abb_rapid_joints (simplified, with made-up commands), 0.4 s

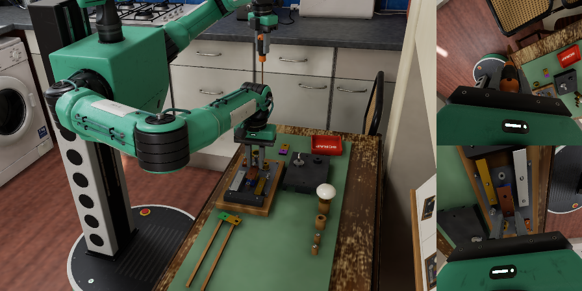R joints 97 28 -99 109 93 -82 -12, 517 -63 823, 1 1 -100, -100 -4 -1, 24. L joints 129 73 -101 121 113 -106 104, 422 367 1022, 1 -1 -100, 81 -59 1, 31. Torso joints 479. Base. Camera 786 -1013 1469, -32 80 -51, 94 35 -5
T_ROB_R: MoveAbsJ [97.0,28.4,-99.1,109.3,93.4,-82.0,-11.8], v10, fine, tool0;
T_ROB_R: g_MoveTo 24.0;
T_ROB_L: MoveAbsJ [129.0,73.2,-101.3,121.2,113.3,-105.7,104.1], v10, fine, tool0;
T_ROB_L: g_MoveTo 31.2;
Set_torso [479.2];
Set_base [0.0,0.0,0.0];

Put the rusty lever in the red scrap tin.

T_ROB_R: MoveAbsJ [99.0,20.1,-97.3,98.8,97.4,-84.2,-15.5], v200, fine, tool0;
T_ROB_R: g_MoveTo 0.3;
T_ROB_L: MoveAbsJ [128.9,73.2,-101.3,121.2,113.3,-105.7,104.1], v10, fine, tool0;
T_ROB_L: g_MoveTo 0.0;
Set_base [-0.1,0.0,0.0];
